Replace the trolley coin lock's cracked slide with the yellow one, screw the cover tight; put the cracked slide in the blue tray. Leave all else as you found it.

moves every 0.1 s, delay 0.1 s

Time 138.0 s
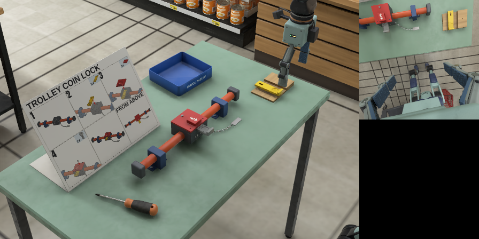C539 R584721576500600500556500583138e650633521

hold
B505501497
B518503489
B534504479
B546505472
B549506470
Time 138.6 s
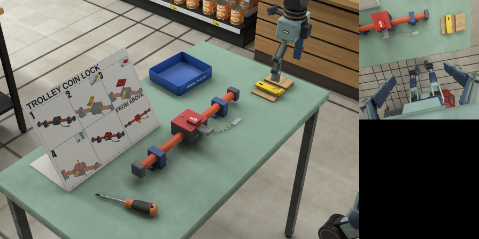C539 R575721589500600500561500579138e640633528

B545506473
B533505479
B517502489
hold
hold
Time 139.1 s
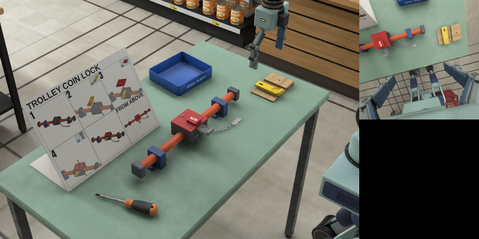C539 R568721598500600500565500576138e627633537

hold
hold
hold
R489504489500489500460
R477509478500476500460
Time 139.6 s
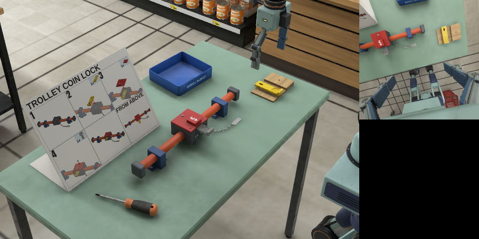C539 R567722597500600500560500580137e628633536

R467514468500466500460
R462516462500460500460
R458517459500457500460
R456517457499455501460
R456517457499455501469
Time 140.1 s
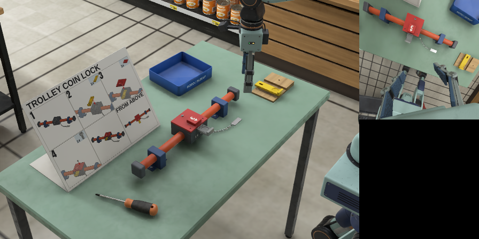C539 R546730577501600500489500599076e620634539

R456517457500454501500
R456517458500454501500
R456518457499454501500
R456518457499455501500
R457517458500455501500
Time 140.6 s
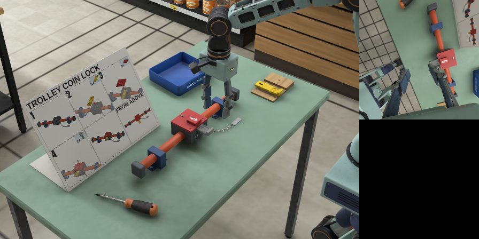C539 R521740554501600500417501556059e603641546

R457517458500455501500
R456517458500455501500
R456517458499455502500
R456518457499454502500
R456518458500454501500
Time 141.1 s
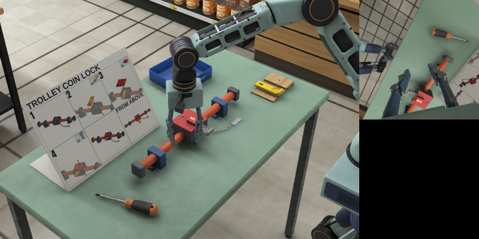C539 R495750529501600500406501465059e580656548

R456518457500454501500
R457517459500456502500
R461517463500460502500
R467521469500466501500
R474526476500474501500
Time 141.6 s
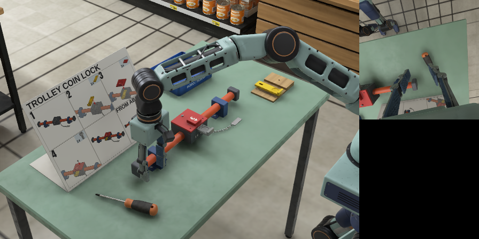C539 R476759510501600500450501413059e558680537

R484527487499485502500
R494525496499494502500
R499516501500499501500
hold
R499500500
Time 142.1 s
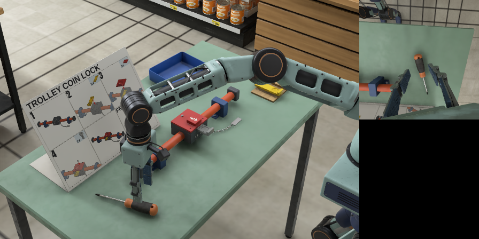C539 R472769507501600500463500407059e554687534

hold
R500502501
R499511500500501500500
R498520500500502500500
R499525499
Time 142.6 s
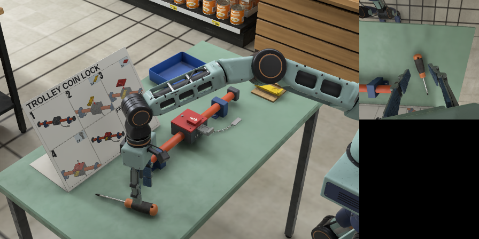C539 R471775507500600500461500408059e553689534

R499524499
R500521500
R500518500
R500513500500501501500
R500510500
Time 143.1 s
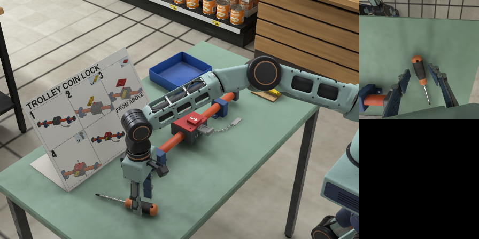C539 R471785506500600500461500408059e552694534

R500505500500500500500
hold
hold
R500499500500500500462
hold
